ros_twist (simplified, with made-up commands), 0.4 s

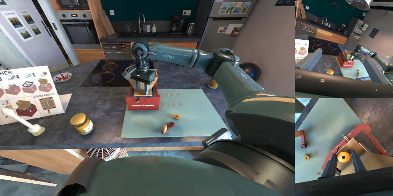R 464 -203 158, 0 0 -100, 85 52 0, 36. L 342 390 476, 58 -81 -7, -78 -58 22, 110. Base. Head -28 44. Camera 102 -39 491, 63 -34 -70, -47 -88 0

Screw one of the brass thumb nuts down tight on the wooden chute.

right_twist: {linear: {x: 0.000, y: 0.000, z: 0.000}, angular: {x: 0.00, y: 0.00, z: 2.00}}
right_gripper: {position: 0.036}
left_twist: {linear: {x: 0.000, y: 0.000, z: 0.000}, angular: {x: 0.00, y: 0.00, z: 0.00}}
left_gripper: {position: 0.110}
cmd_vel: {linear: {x: 0.000, y: 0.000}, angular: {z: 0.000}}
head: {pan: 0.00, tilt: 0.00}
